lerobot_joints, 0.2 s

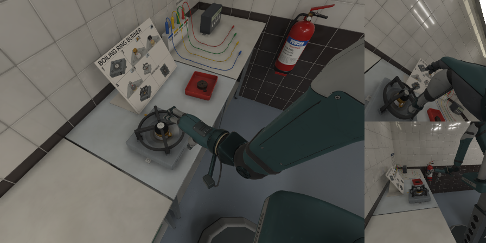R joints -74 26 144 -62 0, 180 480 250, 16 55 -82, 22 79 57, 96, tips 15 -12 123, 21 106 124, 4 106 125. Torso joints 776. Base. Camera -60 319 705, 50 30 -81, 49 -87 -3
{"j1.pos": -74.2, "j2.pos": 26.2, "j3.pos": 143.6, "j4.pos": -62.0, "j5.pos": 0.1, "grip.pos": 100, "thumb_x.pos": 15.0, "thumb_y.pos": -12.2, "thumb_z.pos": 123.0, "index_x.pos": 21.3, "index_y.pos": 106.1, "index_z.pos": 123.9, "middle_x.pos": 3.9, "middle_y.pos": 106.4, "middle_z.pos": 125.1, "t1.pos": 776.5, "forward.pos": 0.0, "left.pos": 0.0, "turn_left.pos": 0.0}

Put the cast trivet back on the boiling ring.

{"done": true}
